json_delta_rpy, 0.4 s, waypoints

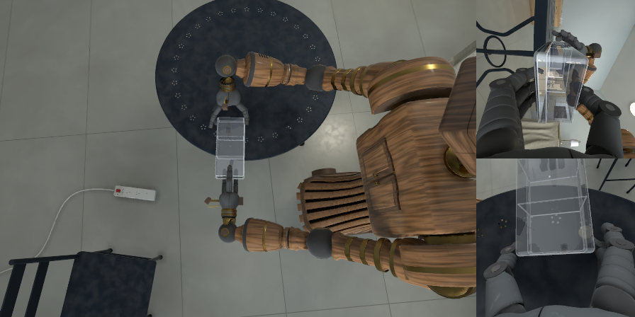R 553 -328 768, 0 59 -81, 99 -9 -7, 105, tips 0 -64 145, 23 78 145, 0 59 146, -23 78 145. L 570 -124 755, -10 -100 0, 0 0 100, 50, tips 0 37 145, 23 -31 147, 0 -30 146, -23 -30 146. Camera 554 119 1919, -2 -24 -97, -100 8 0

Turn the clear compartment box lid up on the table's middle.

{"right": {"position": {"x": 0.2, "y": 2.0, "z": -2.0}, "rotation": {"roll": -0.1, "pitch": 0.1, "yaw": -0.1}, "grip": 0.71, "thumb": {"thumb_x": 0.0, "thumb_y": 8.2, "thumb_z": 2.3}, "index": {"index_x": 0.0, "index_y": 0.3, "index_z": -0.1}, "middle": {"middle_x": 0.0, "middle_y": -15.0, "middle_z": 1.7}, "ring": {"ring_x": 0.0, "ring_y": 0.3, "ring_z": -0.1}}, "left": {"rotation": {"roll": -0.1, "pitch": 0.1, "yaw": -0.4}, "grip": 0.28, "thumb": {"thumb_x": 0.0, "thumb_y": -22.2, "thumb_z": -5.8}, "index": {"index_x": 0.0, "index_y": 12.3, "index_z": -3.2}, "middle": {"middle_x": 0.0, "middle_y": 12.3, "middle_z": -3.0}, "ring": {"ring_x": 0.0, "ring_y": 12.3, "ring_z": -3.0}}}
